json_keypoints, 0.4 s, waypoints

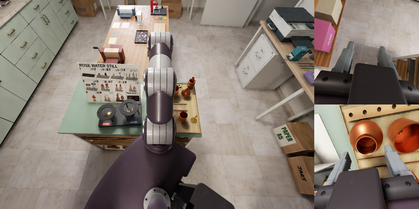R 316 -572 144, 0 0 -100, -83 -56 0, 74. L 354 392 245, 58 40 -71, 58 -82 1, 52. Base. Head -55 60. Camera -20 -57 877, 28 -41 -86, -82 -57 0
{"right": {"points": [316.6, -572.3, 264.3, 355.1, -545.7, 144.2, 277.3, -598.3, 144.4]}, "left": {"points": [285.3, 344.2, 330.4, 375.1, 362.8, 245.0, 333.8, 421.4, 244.5]}, "base": [0.0, 0.0, 0.000], "head": [-0.968, 1.044]}

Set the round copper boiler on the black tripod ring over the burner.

{"right": {"points": [317.0, -571.2, 212.6, 355.9, -545.3, 92.5, 277.6, -597.2, 92.8]}, "left": {"points": [285.5, 344.0, 330.4, 375.2, 362.5, 245.1, 334.0, 421.2, 244.6]}, "base": [0.0, -0.1, 0.000]}
